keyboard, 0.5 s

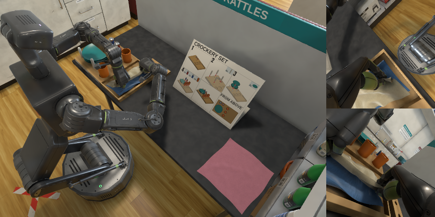R -123 913 921, -17 90 39, -57 -42 71, 0, tips 14 36 125, 25 50 126, 6 49 126, -10 43 56, -22 41 51. L -263 912 803, -30 90 31, -58 -43 70, 0, tips 14 -38 126, 25 -49 125, 7 -51 126, -10 -43 56, -22 -42 51. Base. Camera 1753, 0 82 57, 100 0 0

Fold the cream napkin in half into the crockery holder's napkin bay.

R> d7 s6 k1 l1 L> d5 s6 k1
